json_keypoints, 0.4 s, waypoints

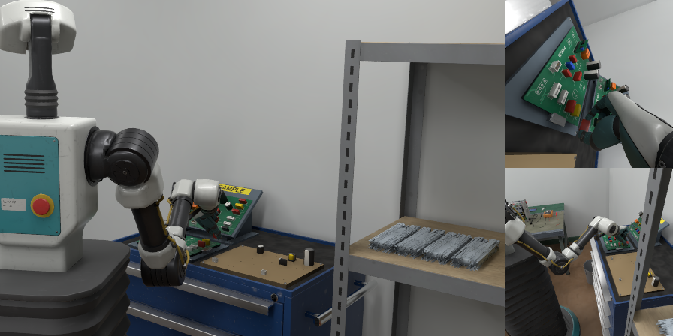R 606 -278 44, 44 -42 -79, 72 69 3, 11, tips 16 28 125, 15 65 126, 7 44 67, -10 41 60, -22 40 54. Base. Camera -1264 -537 590, 98 8 -18, 8 -100 3
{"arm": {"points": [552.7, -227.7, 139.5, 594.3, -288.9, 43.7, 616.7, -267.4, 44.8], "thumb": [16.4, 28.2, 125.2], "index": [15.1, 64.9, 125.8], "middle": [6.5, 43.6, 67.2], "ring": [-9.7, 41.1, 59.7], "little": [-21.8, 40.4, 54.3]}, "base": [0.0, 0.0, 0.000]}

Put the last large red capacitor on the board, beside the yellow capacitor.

{"arm": {"points": [546.2, -217.8, 116.5, 618.0, -271.1, 35.9, 628.6, -254.1, 36.7], "thumb": [16.3, 36.6, 123.0], "index": [16.1, 56.0, 123.9], "middle": [6.5, 44.8, 65.0], "ring": [-9.7, 42.3, 57.5], "little": [-21.3, 41.4, 52.6]}, "base": [-0.3, -0.5, 0.000]}
